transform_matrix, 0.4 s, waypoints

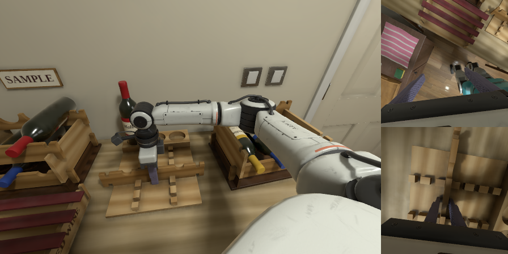R 504 -227 28, 0 0 -100, 83 -56 0, 28. L 320 300 359, 0 0 -100, 0 -100 0, 128. Base. Head -43 34. Camera 135 -60 510, 61 -56 -56, -68 -73 0
right matrix: 0.565 0.825 0.004 0.504 0.825 -0.565 -0.003 -0.227 0.000 0.005 -1.000 0.028; gripper: 0.028
left matrix: 1.000 0.001 0.000 0.320 0.001 -1.000 0.000 0.300 0.000 0.000 -1.000 0.359; gripper: 0.128
base: 0.000 0.000 0.000
head: -0.749 0.599

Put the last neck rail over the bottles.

right gripper: 0.000
